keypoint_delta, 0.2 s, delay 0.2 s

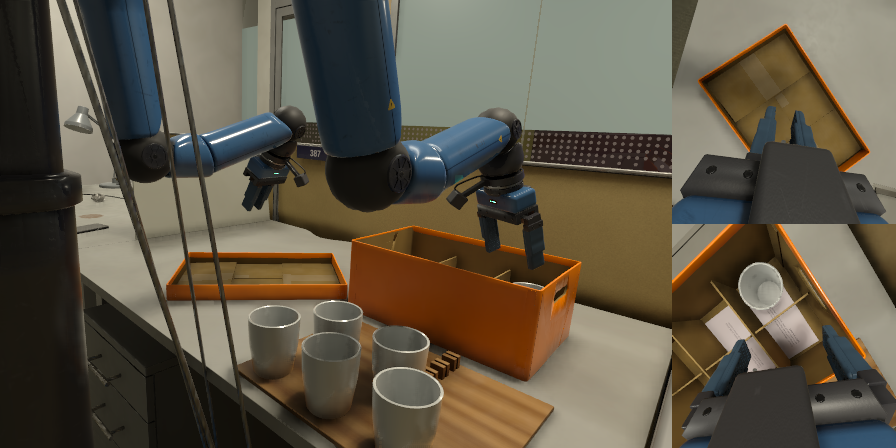R 330 197 742, 31 94 12, 36 0 -93, 94. L -193 181 1021, -40 86 30, 59 0 81, 22. Base. Camera 387, 1 21 98, 100 -5 0

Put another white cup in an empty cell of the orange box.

R429502440479505496493503502 L500500500 B500500500
